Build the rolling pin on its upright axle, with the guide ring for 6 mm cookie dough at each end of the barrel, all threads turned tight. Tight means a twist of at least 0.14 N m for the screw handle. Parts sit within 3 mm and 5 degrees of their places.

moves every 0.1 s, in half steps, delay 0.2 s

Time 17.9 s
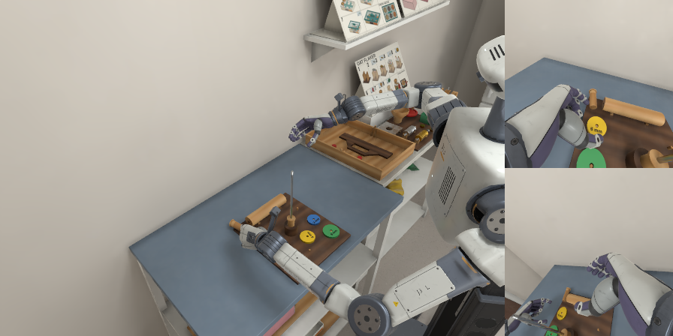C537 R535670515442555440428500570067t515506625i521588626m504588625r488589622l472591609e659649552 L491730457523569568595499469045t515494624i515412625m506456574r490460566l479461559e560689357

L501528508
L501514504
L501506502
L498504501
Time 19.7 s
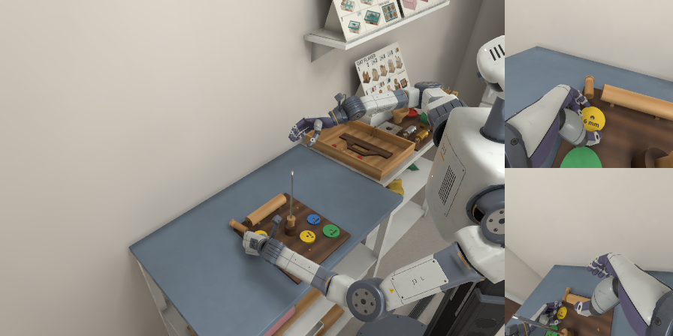C537 R535670515442555440428500570067t515506625i521588626m504588625r488589622l472591609e659649552 L493742462522569569595500470034t516487624i515421625m506456574r490460566l479461559e563691365

Ll501500497
Lt499493500i500506500m500500497r500500497
L500496500t500493499m500500497r500500497l501499498
L500486500
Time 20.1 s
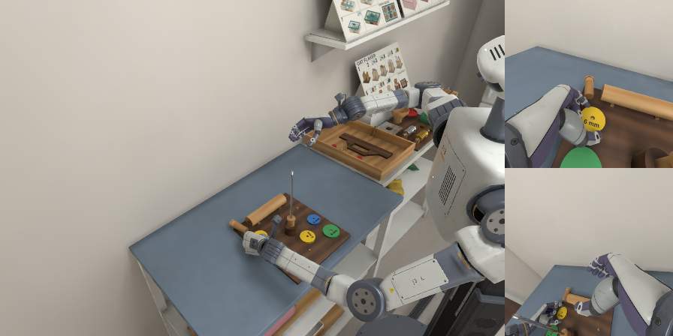C537 R535670515442555440428500570067t515506625i521588626m504588625r488589622l472591609e660649552 L493742462522569569595500470035t515488625i515421626m506456572r490460563l479461557e563691365

L500464500i501506499m500500497r500499498l500499498
L503438501
L504414500e485486465
L510394503t500494500m500500499r500499498l500500499e483482466
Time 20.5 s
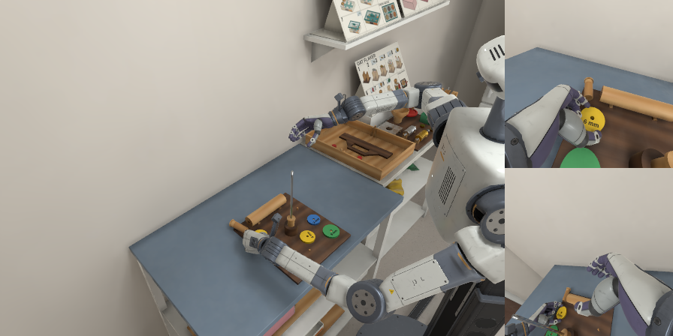C537 R535670515442555440428500570067t515506625i521588626m504588625r488589622l472591609e660649552 L493738462522570568595500470034t515488624i515421626m506456568r490459561l479460555e562690362

L514384503e484482470
L521380505500500500500e485482476
L526382505500498500500e483480483
L526382507
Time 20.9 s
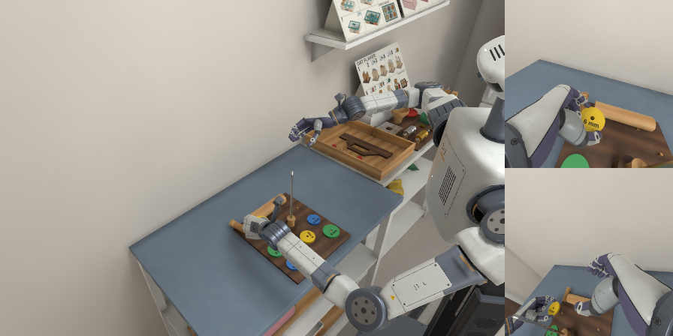C537 R535670515442555440428500569067t515506625i521588626m504588625r488589622l472591609e660649552 L495716462521570569595500470034t515488624i515421625m506456567r490458559l479460554e559687356

L531384508
L535386508500500500500
L540386509
L543390512500500500500
